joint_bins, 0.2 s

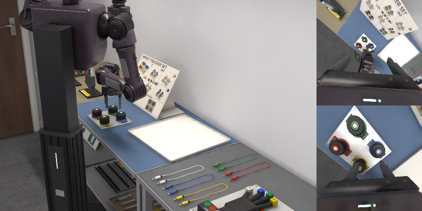R joints 3 13 -58 102 71 -99 155, 326 -51 101, 1 0 -100, 21 -98 0, 62. L joints 152 -5 -130 95 -36 58 -164, 440 -50 501, 0 0 -100, 0 -100 0, 110. Torso joints 856. Base. Camera -1547 -992 971, 87 32 -38, 34 -94 0

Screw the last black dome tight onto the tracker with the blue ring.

127 129 119 131 126 129 129 144 128 127 128 127 128 128 128 255 128 128 128 128
